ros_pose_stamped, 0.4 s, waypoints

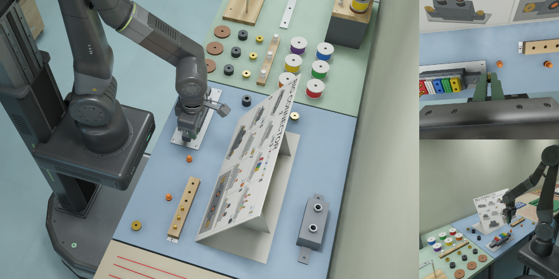R 339 18 104, 0 -1 -100, -1 -100 1, 6. Base. Camera 604 -683 1188, -17 53 -83, 95 30 0
pose: {position: {x: 0.3387, y: 0.0177, z: 0.1039}, orientation: {x: 1.000, y: -0.006, z: 0.000, w: 0.005}}
gripper: {position: 0.0064}
base: {forward: 0.0000, left: 0.0000, turn_left: 0.000}

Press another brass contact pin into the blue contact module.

pose: {position: {x: 0.3183, y: 0.1190, z: 0.1056}, orientation: {x: 1.000, y: -0.009, z: -0.002, w: 0.000}}
gripper: {position: 0.0000}
